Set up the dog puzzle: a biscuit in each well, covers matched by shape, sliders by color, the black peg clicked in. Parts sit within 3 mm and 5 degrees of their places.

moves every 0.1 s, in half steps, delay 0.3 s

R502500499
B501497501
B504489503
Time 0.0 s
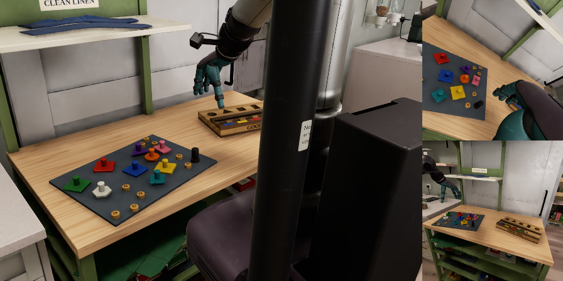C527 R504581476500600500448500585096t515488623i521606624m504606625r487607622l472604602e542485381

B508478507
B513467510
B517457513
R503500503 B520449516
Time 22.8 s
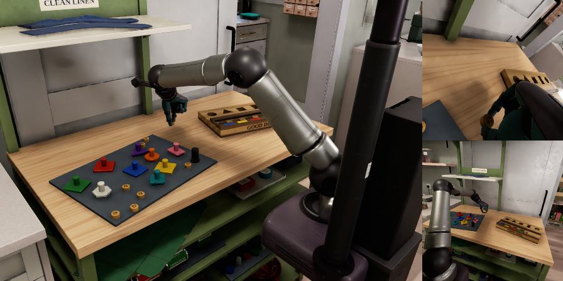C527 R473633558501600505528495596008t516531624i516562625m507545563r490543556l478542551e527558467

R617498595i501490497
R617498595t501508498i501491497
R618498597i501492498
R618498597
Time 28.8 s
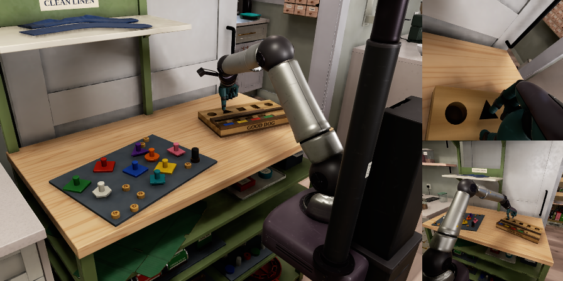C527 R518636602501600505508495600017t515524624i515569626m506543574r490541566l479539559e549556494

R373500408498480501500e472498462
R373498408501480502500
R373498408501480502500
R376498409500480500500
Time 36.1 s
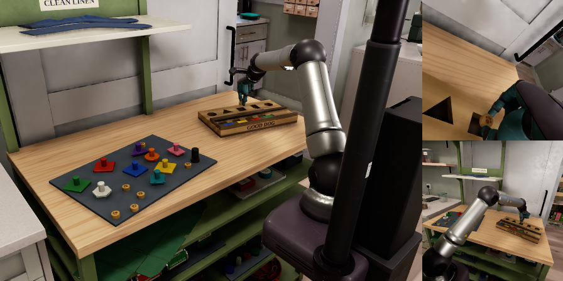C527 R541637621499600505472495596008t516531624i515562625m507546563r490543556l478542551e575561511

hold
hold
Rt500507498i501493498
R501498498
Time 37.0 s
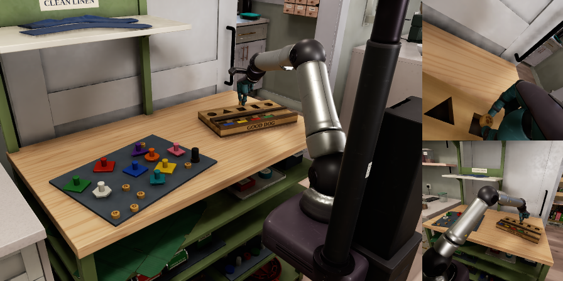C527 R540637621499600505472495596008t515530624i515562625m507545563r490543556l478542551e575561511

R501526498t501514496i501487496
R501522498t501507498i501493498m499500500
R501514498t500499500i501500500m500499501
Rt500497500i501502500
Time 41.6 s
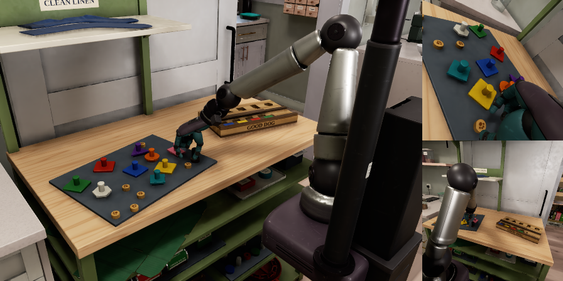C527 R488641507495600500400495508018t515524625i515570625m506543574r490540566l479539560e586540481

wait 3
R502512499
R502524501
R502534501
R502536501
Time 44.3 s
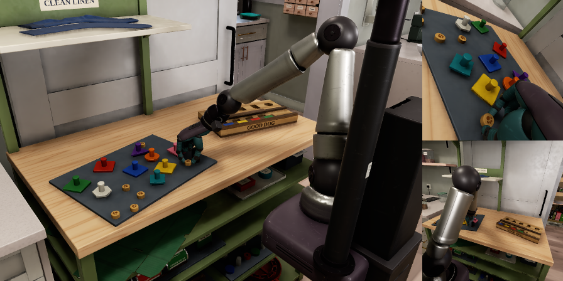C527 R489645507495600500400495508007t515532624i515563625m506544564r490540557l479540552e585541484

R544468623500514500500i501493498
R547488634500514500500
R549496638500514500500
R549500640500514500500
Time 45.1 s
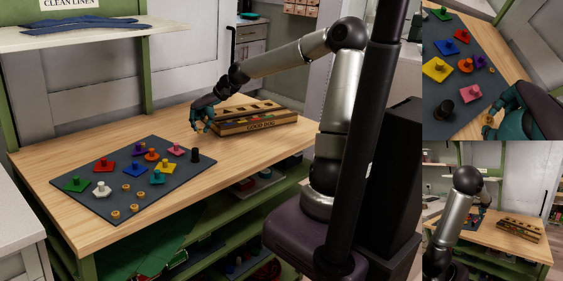C527 R499631538495600501402495521008t515531624i515563625m506545563r490542556l478542551e592542486

R549500638500514500500
R549498638500514500500
R549498638500514500500
R549498638502514499500
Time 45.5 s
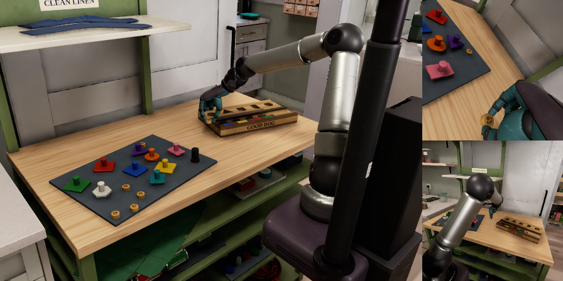C527 R506631559495600501404495527008t515531624i515563625m506545563r490542556l478542551e593548496

R549500638502514499500
R548500636502514499500t501510497i501490497r500501500
R547504634502512499500t501512497i502488497
R544512623502512499500t501509497i501490497
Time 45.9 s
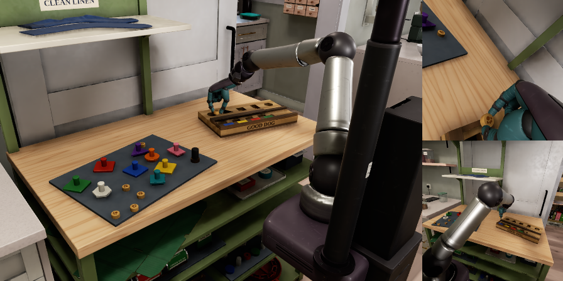C527 R512631579495600501406495533008t515531624i515563625m506545563r490542556l478542551e593556506

R537520606t501511497i502489497
R526530576500506500500t501513496i502487496
R515534546t501511497i502490497
R508526521t501508498i501492498
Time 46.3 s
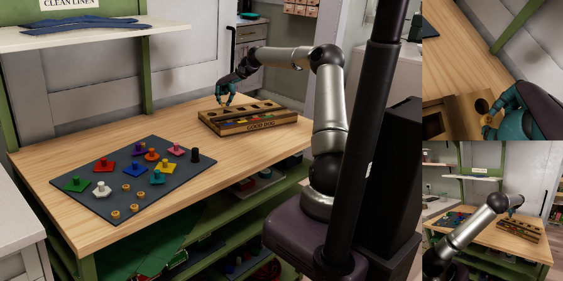C527 R521631603496600502409495540007t515532624i515563625m506545563r490543556l478542551e590567517

Rt501506498i501494498
hold
hold
R499500498t501509498i501492498
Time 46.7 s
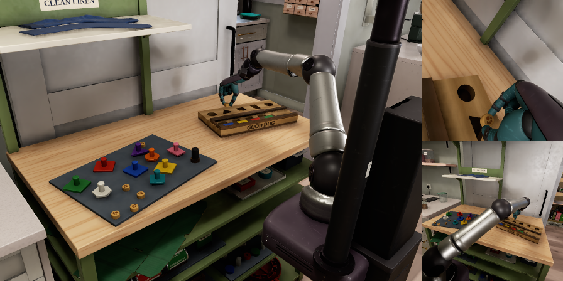C527 R524636613496600501410496543007t515532624i516563625m506545563r490543556l478542551e588575523

Rt501511497i501490497
R499502498i502489497
R501510496
R501520496
R501526496
R499526498t501508498i501492498
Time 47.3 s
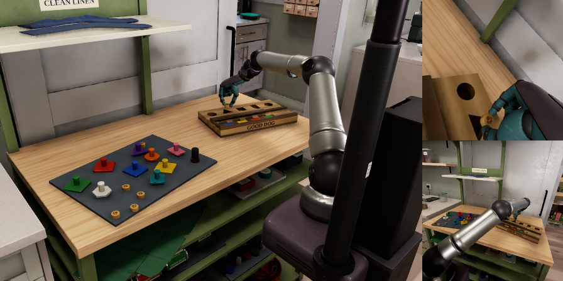C527 R524637613496600502410495543007t515532624i515563625m507545563r490543556l478542551e588576523

R499520498t500503499i500497499
Rt500499500i500501500
Rt500498500i500502500
hold
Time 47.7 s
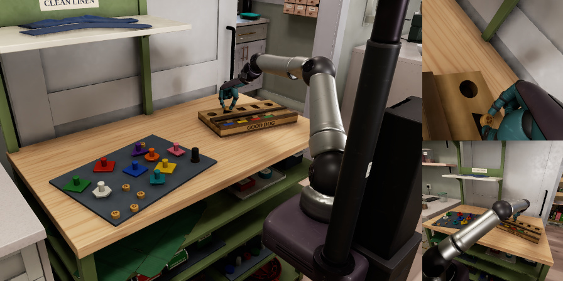C527 R524641613496600502410495543007t515532624i516563625m506545563r490543556l478542551e589576524

hold
hold
Rt500499500m500500502r500499501l500499501
Rt500498500m500499506r500500503
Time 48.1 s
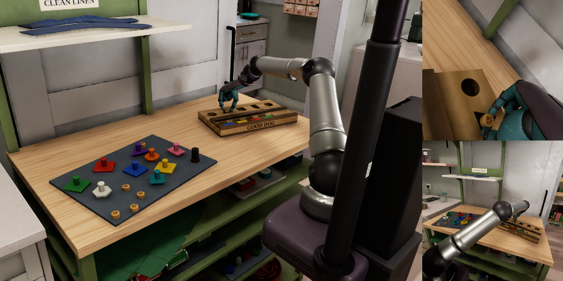C527 R524642613496600502410495543011t515529624i516565625m506545563r490543556l478542551e589577524

R499498496i499501500m500498507r500499504l501498505
Rm500499506r500499503l501499504
Rm500501504r500497504l501499506
Rm500501504r500498504
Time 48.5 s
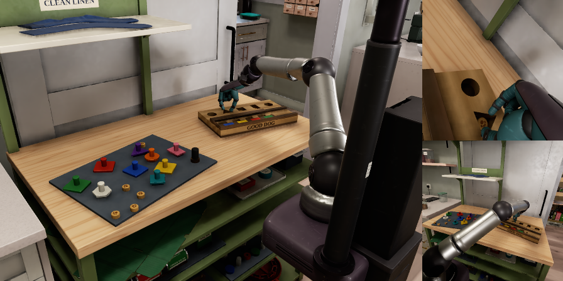C527 R524642613496600502410495543011t515529624i516565625m506545564r490543557l478541551e589577524

Rm500500502r500498503l500499503
Rm500500502r500500502
Rr500500502l500500501
hold
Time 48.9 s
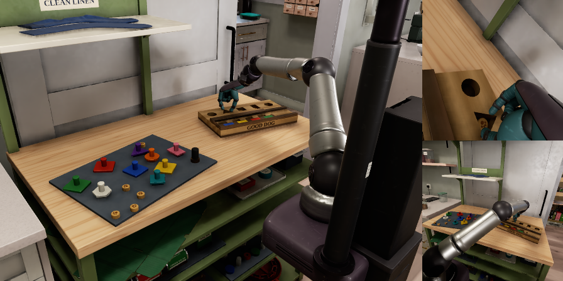C527 R524642613496600502410495543013t515528624i515566625m507544572r490540563l479539558e589577524

R496490495t500497500i500503500
R493474492
R476462476
R454460455
R425468430500502500500
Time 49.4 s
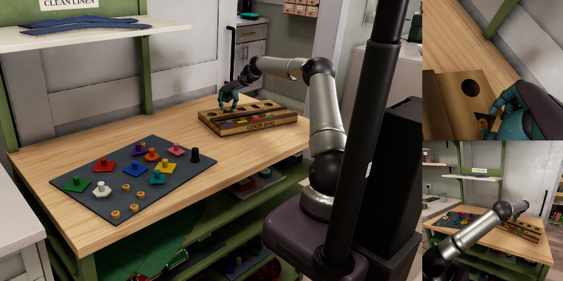C527 R524642613496600502410495543014t515527624i515567625m507544574r490540565l478539559e589577524

R405478411
R394488400
R390494395502502501500
R388498393
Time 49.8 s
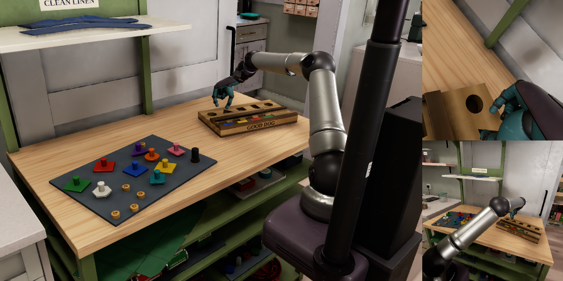C527 R516636606496600502410495543017t515525624i515569625m507544574r490540566l478539559e587572521

R388498393500504500500
R386498394
R386498394
R386498394500502500500
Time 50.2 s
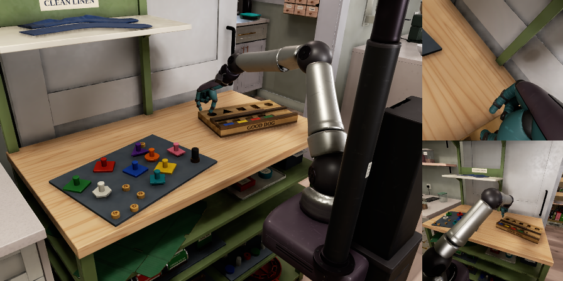C527 R501636592496600502410495544017t515525624i515569625m507544574r490540566l478539559e581563513

R388498393
R388498393
R388498393500502500500
R388498393
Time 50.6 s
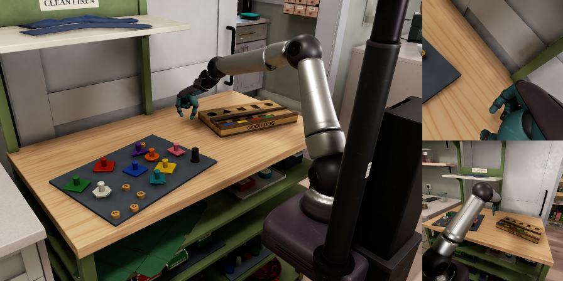C527 R481636574496600502411495546017t515525624i515569625m507544574r490540566l478539559e571557506

R388500393501504502500
R393504398
R402512406
R420522425
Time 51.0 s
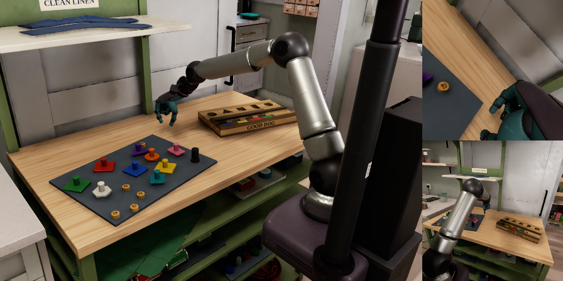C527 R463636558496600502412496546017t515525624i515569625m507544574r490540566l478539559e559554499

R446532449
R471530471
R488520487
R498510494
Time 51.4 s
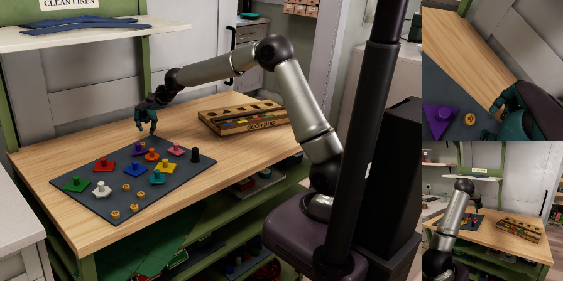C527 R447638544495600502412495547017t515525624i515569625m507544574r490540566l478539559e548554491

hold
hold
hold
hold
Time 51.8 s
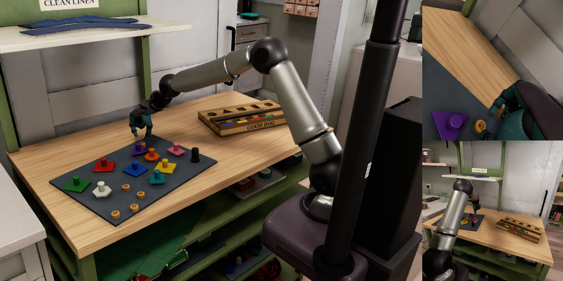C527 R445642541495600502412495548017t515525624i515569625m507544574r490540566l478539559e544556490

hold
R504498501
R505498503
hold
R504498501
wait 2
R504510501
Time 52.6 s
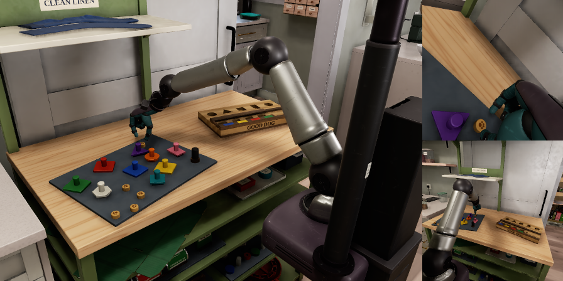C527 R445642541495600502412495547017t515525624i515569625m507544574r490540566l478539559e544556490

R504522501
R504532501
R504534501
R504528499
R502522499t500504500i500496500
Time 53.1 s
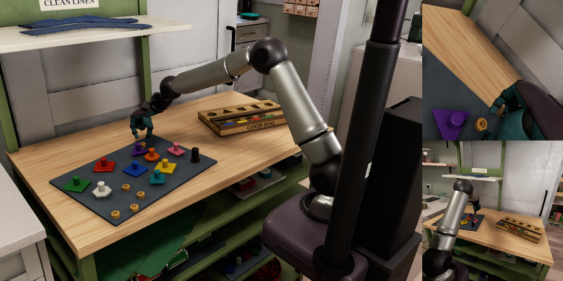C527 R445644542495600502412495547017t515525624i515569625m507544574r490540566l478539559e544556491

R502512499
R502508499i500496500
Rt500503500i500496500
hold
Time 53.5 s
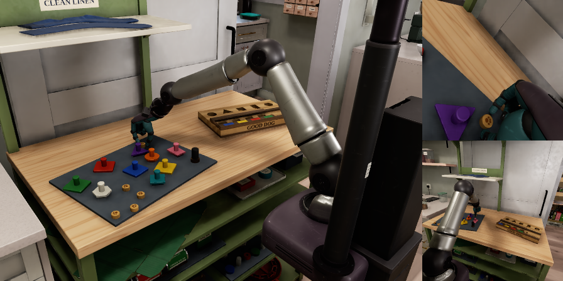C527 R445648542495600502412495547016t515525624i515568625m507544574r490540566l478539559e543558492

Rt500503501
Rt501511497i502487496m500500499r500501499l500500499
Rt503524491i505475490m500500497r500500497l501500497
Rt503528488i505472487
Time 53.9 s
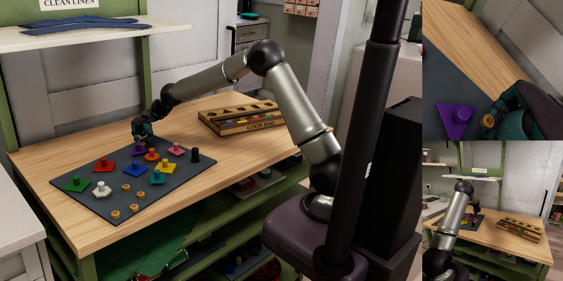C527 R445649542495600502412495547010t515529624i515564625m507544574r490540566l478539559e543558492

Rt502522492i500478491m500500497r500500497l501501497
Rt507520492i497478490m500500497r500500497
R502494499i501479491m500500497r500500497l500500498
R504480501t509518494i500482493m500500497r500500497l500500498
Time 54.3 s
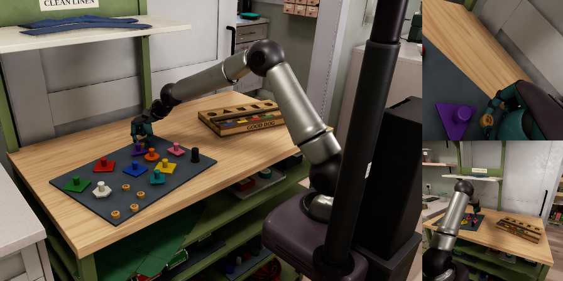C527 R445649542495600502412495547005t511533623i521561625m507544571r490540563l479539557e542558492

R505460503i497481492m500500497l500500498
R517432514i501482493m500500497r500501498l500501498
R532416530t502517494i502485494m500500497l500501498
R559418558t499509497i501492497m500500497r499501498l500501498
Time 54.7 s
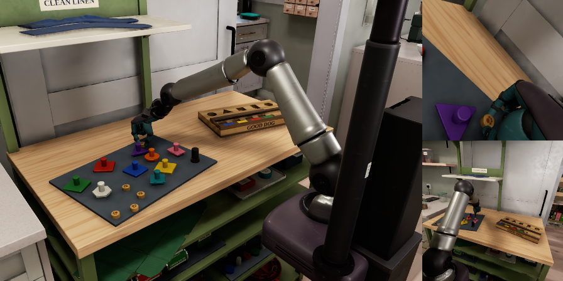C527 R445648542495600502412495547007t516531624i517561625m507544567r491540559l479540554e543558492

R582436580t498505499i501496499m500501498
R599460598t498506498i501493498r500501499l500501499
R608478606t498508498i501491498r500502499
R611490609t499509498
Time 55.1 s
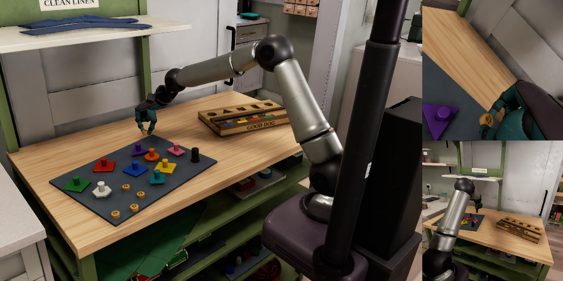C527 R449638545495600503412495548007t519531623i515562625m507544564r490541557l478541552e548555492

R613496609i502490497
R614498611t500511498i502489497
R614500611t500510497
R614500611t500510497i501490497e564532554
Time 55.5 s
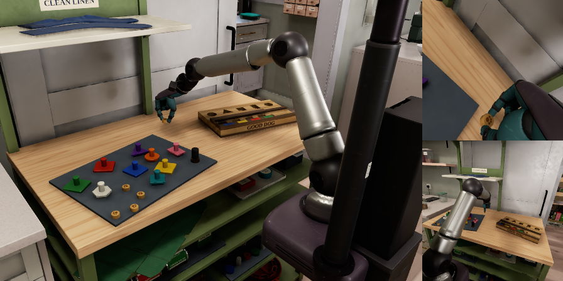C527 R464633561495600503412495547008t517531624i515562625m507545563r490542556l478542551e559554498

R611498609t500508498i501491498e559536554
R613498609t500507498i501492498e557540552
R611500609e550544550
R605504603t499506499i501493498e541546548
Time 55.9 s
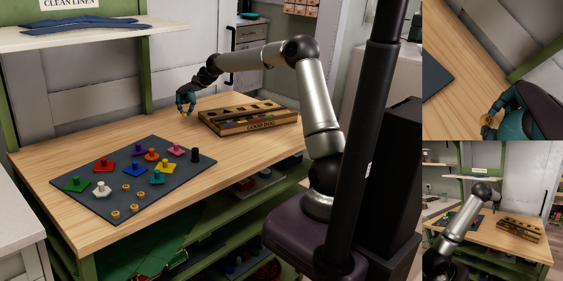C527 R484633580495600502412495547008t517531624i515562625m507545563r490543556l478542551e569557506

R593510590m500500501e534548546
R570518567i501494498r500500501l501499501e525542536
R546526543t500505499m500500502e516534527
R525522522i501495499r500500502l500499502e507522517
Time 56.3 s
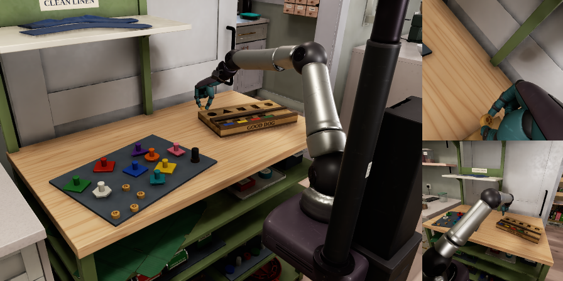C527 R499633596495600502412495547008t516530624i515562625m507545563r490543556l478542551e578564514

Rm500500502e502510508
Rr500499501l500500501
Ri500495499m500499502r500499501
Rt500504499i500496499l501500501
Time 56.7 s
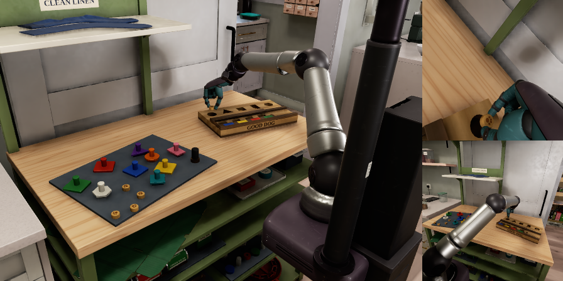C527 R508637605495600502412495547009t515530624i516562625m507545564r490542558l478541552e581569519

Rr500500501
Rm499500501r500500501
hold
hold
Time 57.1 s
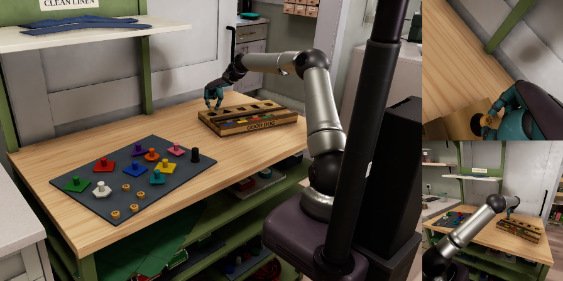C527 R508637605495600502412495547008t515530624i515563626m507544566r490542559l479541554e581569519

R499498496
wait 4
R499508498
R500520500
R500526500
R500526500t499503499i500497499m500500501r500500501l500500501
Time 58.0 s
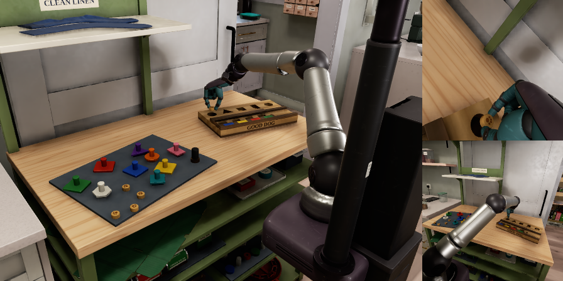C527 R508637605495600502412495547008t515530624i515563626m506544567r490542560l479541554e581569519

R499518498t500501500i500499500r500500501l500500501
Rt500499500i500501500m500500499r500500499l500500499
R501504498t501497500i500503500m500500499r500500499l500500499
Rt501497500i500503500
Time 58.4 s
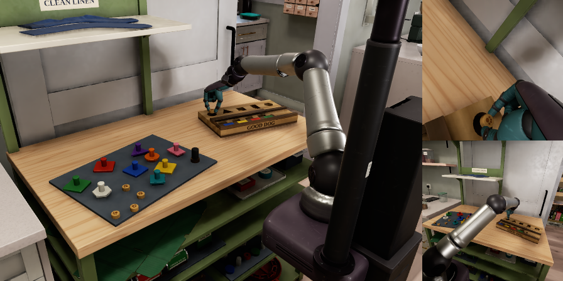C527 R508641605495600502412495547008t515530624i515563626m506544567r490542560l479541554e581571520

Rt500497500
Rt500499500m500500502r500500502l500500502
Rl500500503
Rm500500502
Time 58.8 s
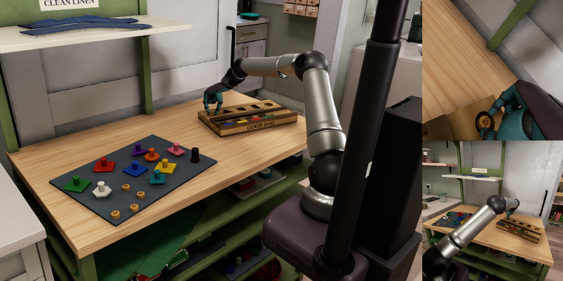C527 R508642605495600502412495547012t516527624i515566626m506544567r490542559l478541554e581571520

R499496498t500498500i500503500m500500502r500500502
R498482492m500500502l500500502
R492468481m500500502r500500502
R480460452m500500502r500500502
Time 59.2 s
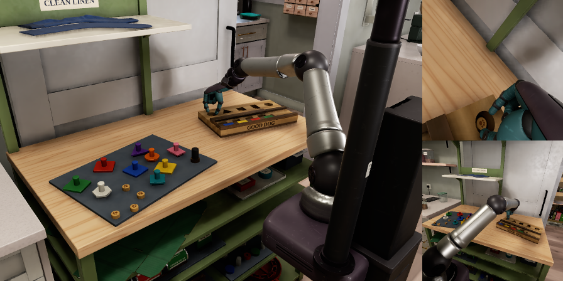C527 R508642605495600502412495547014t516526624i515567626m506543568r490542561l478541556e581571520

R464462421m500500502l501499501
R450474392500502500500m500500502r500499502l501499501
R440484372m500500502
R436492360m500500502l500499501
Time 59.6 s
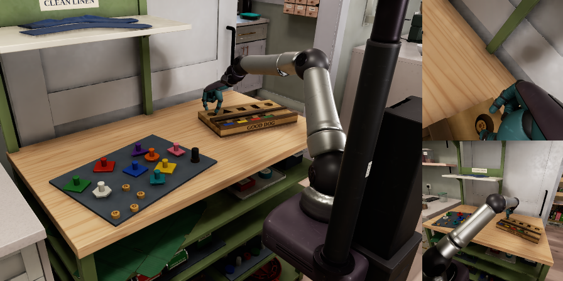C527 R507639603495600502412495548017t515525624i515570626m506543571r490541564l478541558e581568518

R435496356499502498500
R435498354
R435498354500502500500
R435500356500502500500
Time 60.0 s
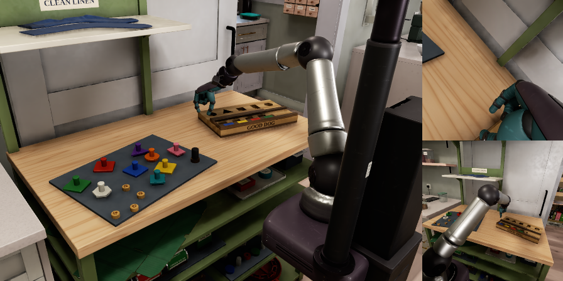C527 R499636588495600502413495548017t515524624i515570626m506543573r490541565l479540559e579557508

R435498356
R435498356500502500500
R435498356
R435498356
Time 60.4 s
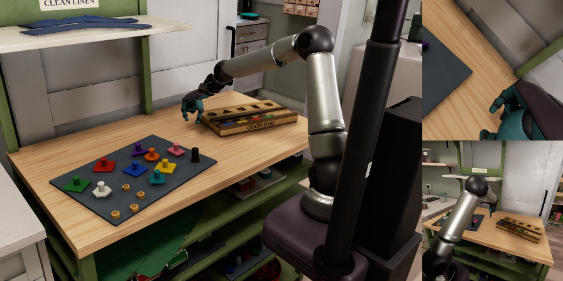C527 R487636563496600503413495549017t515524624i515570626m506543574r490540566l478539560e574548496

R435498356500502500500
R435498356
R435498356
R435498356
